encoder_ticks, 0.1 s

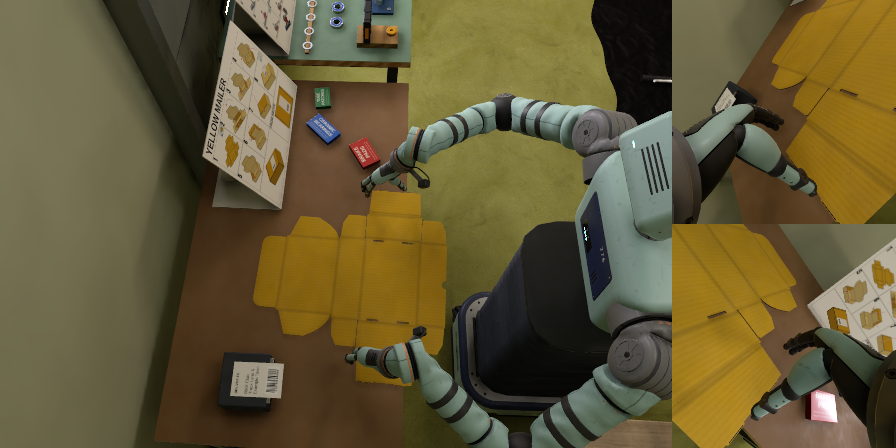R joints 33 46 -21 108 70 -101 62, 510 -255 880, -12 -1 -99, 99 11 -12, 81, tips 13 -10 103, 18 87 104, 4 89 105. L joints 39 37 -24 102 67 -101 56, 535 195 882, -10 3 -99, -97 23 10, 81, tips 13 10 103, 18 -89 104, 4 -89 105. Torso joints 252. Base. Camera 556 455 2183, 5 -42 -90, -100 -4 -4
2423,2568,1810,3275,2850,901,2753,81,13,-10,103,18,87,104,4,89,105,2494,2467,1777,3208,2816,894,2690,81,13,10,103,18,-89,104,4,-89,105,252,0,0,2048

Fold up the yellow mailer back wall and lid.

2490,2554,1790,3201,2919,822,2829,63,13,2,104,18,72,105,4,77,105,2483,2432,1742,3275,2756,871,2768,81,13,10,103,18,-89,104,4,-90,105,252,0,0,2048
